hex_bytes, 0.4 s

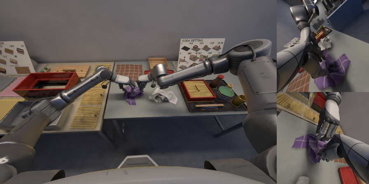R 29 557 494, 2 100 5, -89 0 45, 0, tips 19 51 134, 28 56 136, 6 49 132, -11 51 131. L -73 553 479, 22 97 8, -97 22 -5, 34, tips 14 -26 134, 25 -76 135, 6 -76 135, -11 -76 131. Base. Head -3 50. Camera 1452, 0 77 64, 100 0 0

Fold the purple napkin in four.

7DB7F17DB800800800FFF80080080D80080080080080080080080080088881A7AF71D7EB522ABC800800800800800800800800800800800800800800800800800
